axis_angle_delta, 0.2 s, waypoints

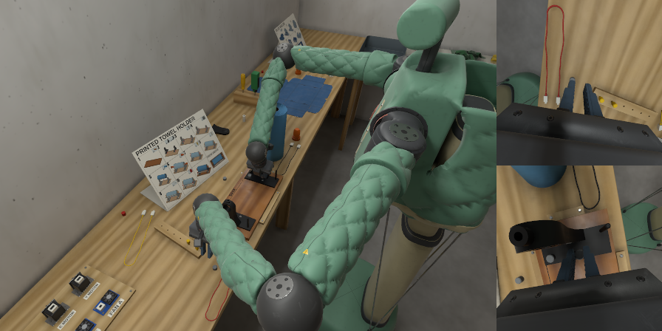R 555 32 69, 0 -38 -93, -100 0 0, 17. L 553 532 121, 0 17 -99, 100 0 0, 17. Base. Camera 146 1041 1098, 32 -67 -67, -90 -43 -1

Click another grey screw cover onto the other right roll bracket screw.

right position: 0.0 -0.2 -1.1; gripper: 0.0
left position: 0.0 0.0 0.0
base: 0.0 0.0 0.0
